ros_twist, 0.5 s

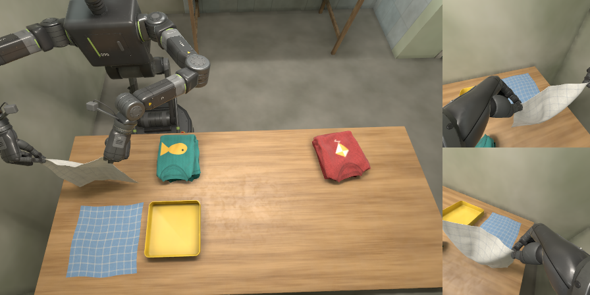R 609 -179 297, 0 37 -93, 100 -3 -1, 0, tips 11 42 125, 17 52 126, 6 45 63, -10 43 56, -22 42 51. L 617 52 297, -2 -57 -82, -100 3 0, 0, tips 15 -41 125, 17 -51 126, 7 -45 63, -10 -43 56, -22 -42 51. Base. Camera 969 443 1074, -42 2 -91, 7 100 -1

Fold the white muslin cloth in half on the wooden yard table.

right_twist: {linear: {x: -0.017, y: 0.000, z: -0.073}, angular: {x: 0.00, y: -0.18, z: -0.01}}
right_gripper: {position: 0.001}
right_thumb: {thumb_x: 0.000, thumb_y: 0.000, thumb_z: 0.000}
right_index: {index_x: 0.000, index_y: 0.000, index_z: 0.000}
right_middle: {middle_x: 0.000, middle_y: 0.000, middle_z: 0.000}
right_ring: {ring_x: 0.000, ring_y: 0.000, ring_z: 0.000}
right_little: {little_x: 0.000, little_y: 0.000, little_z: 0.000}
left_twist: {linear: {x: -0.018, y: 0.001, z: -0.074}, angular: {x: -0.01, y: -0.18, z: 0.01}}
left_gripper: {position: 0.000}
left_thumb: {thumb_x: 0.000, thumb_y: 0.000, thumb_z: 0.000}
left_index: {index_x: 0.000, index_y: 0.000, index_z: 0.000}
left_middle: {middle_x: 0.000, middle_y: 0.000, middle_z: 0.000}
left_ring: {ring_x: 0.000, ring_y: 0.000, ring_z: 0.000}
left_little: {little_x: 0.000, little_y: 0.000, little_z: 0.000}
cmd_vel: {linear: {x: 0.000, y: 0.000}, angular: {z: 0.000}}
